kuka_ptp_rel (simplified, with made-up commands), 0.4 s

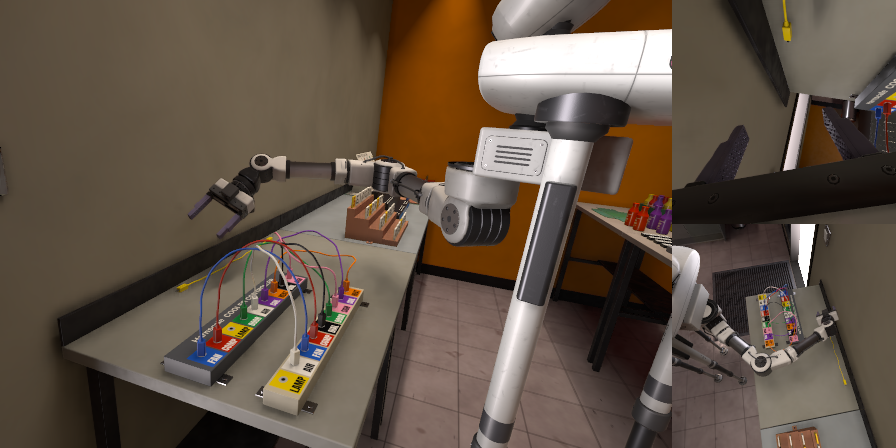R joints 43 94 -92 82 140 -55 90, 848 155 175, 8 80 -59, -90 -20 -39, 84. Torso joints 657. Base. Camera 120 732 449, 49 -83 -27, -84 -53 8

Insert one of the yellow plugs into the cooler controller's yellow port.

PTP_REL {A1 -4.78, A2 -8.80, A3 -0.92, A4 -8.52, A5 0.36, A6 -3.92, A7 7.52}
SET_torso({t1 1.0})
